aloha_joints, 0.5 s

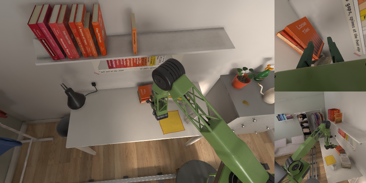R joints 13 64 125 -152 78 -67, 824 -293 946, 70 -63 -34, 3 -45 89, 42. Torso joints 845. Base. Camera 549 298 2093, 29 -40 -87, -82 -57 -2
[0.232, 1.110, 2.189, -2.659, 1.361, -1.177, 0.41, 0.845, 0.000, 0.000, 0.000]

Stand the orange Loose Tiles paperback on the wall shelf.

[0.249, 1.125, 2.140, -2.663, 1.332, -1.269, 0.41, 0.845, 0.000, 0.000, 0.000]
